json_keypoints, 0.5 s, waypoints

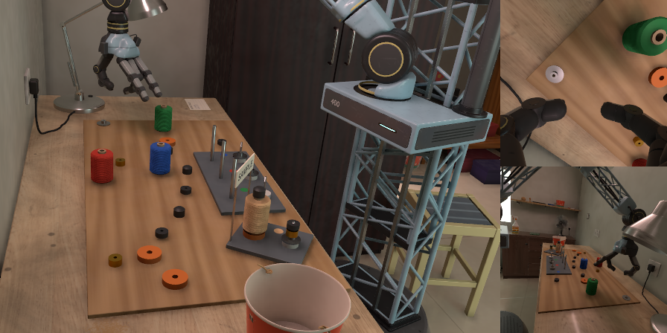R 653 -491 134, -1 2 -100, -50 87 2, 42, tips 0 -33 158, 30 124 157, 0 32 160, -30 124 157. Camera 1171 1009 623, -52 -75 -41, -85 52 11
{"arm": {"points": [653.7, -493.3, 253.9, 668.1, -517.3, 133.2, 637.4, -463.8, 134.6], "thumb": [0.0, -33.3, 157.8], "index": [30.3, 124.4, 157.0], "middle": [0.0, 31.7, 160.0], "ring": [-30.3, 124.4, 156.9]}}

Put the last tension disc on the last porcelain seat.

{"arm": {"points": [679.0, -549.2, 173.3, 694.1, -574.4, 53.0, 663.6, -520.8, 53.7], "thumb": [0.0, -33.3, 157.9], "index": [30.3, 125.1, 156.5], "middle": [0.0, 31.8, 160.0], "ring": [-30.3, 124.5, 156.9]}}
